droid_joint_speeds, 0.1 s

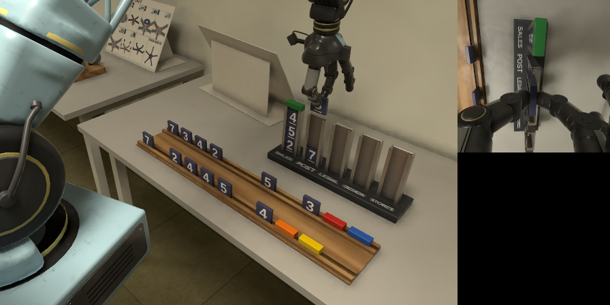R joints 17 41 2 90 -2 42 4, 799 -205 239, 11 -3 -99, 94 -31 11, 2, tips 0 -15 174, 30 95 176, 0 10 176, -30 95 176. Torso joints 546. Camera -118 -383 678, 74 36 -56, 43 -90 0

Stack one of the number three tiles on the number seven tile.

[0.00, 0.02, 0.00, -0.05, 0.00, 0.03, 0.00, 1.00, 0.000, 0.000, 0.000, 0.000, 0.000, 0.000, 0.000, 0.000, 0.000, 0.000, 0.000, 0.000, 0.000]
